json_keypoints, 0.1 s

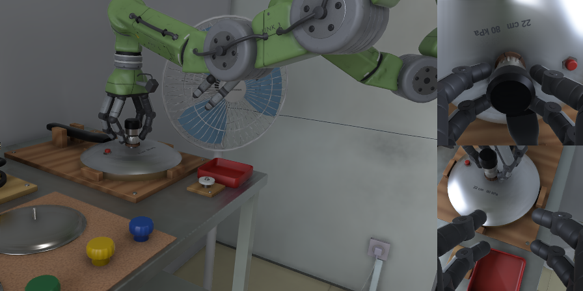R 463 -13 164, 60 22 -77, 35 -94 0, 44, tips 18 -30 147, 18 29 147, -18 29 147, -18 -30 146. L 613 75 65, 0 0 -100, 22 97 0, 37, tips 18 27 147, 18 -26 147, -18 -26 146, -18 26 146. Base. Camera 38 738 321, 44 -85 -30, -88 -48 8
{"right": {"points": [390.3, -40.2, 256.0, 451.6, 16.4, 164.0, 473.7, -43.4, 164.0], "thumb": [18.4, -30.3, 146.6], "index": [18.4, 29.4, 146.6], "middle": [-18.4, 29.4, 146.6], "ring": [-18.4, -29.8, 146.5]}, "left": {"points": [612.7, 74.5, 184.9, 618.9, 102.3, 64.9, 606.3, 46.9, 64.9], "thumb": [17.9, 26.6, 146.9], "index": [18.4, -26.2, 147.0], "middle": [-18.4, -26.4, 146.4], "ring": [-18.4, 26.3, 146.4]}, "base": [0.0, 0.0, 0.000]}

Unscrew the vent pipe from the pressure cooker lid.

{"right": {"points": [390.5, -40.1, 256.0, 451.6, 16.7, 163.9, 473.9, -43.7, 164.0], "thumb": [18.4, -30.1, 146.6], "index": [18.4, 29.7, 146.7], "middle": [-18.4, 29.7, 146.7], "ring": [-18.4, -29.5, 146.7]}, "left": {"points": [608.7, 66.8, 185.2, 628.0, 88.1, 65.2, 589.2, 46.0, 65.2], "index": [18.4, -26.3, 146.8], "middle": [-18.4, -26.6, 146.3], "ring": [-18.4, 26.6, 146.3]}, "base": [0.1, -0.1, 0.000]}
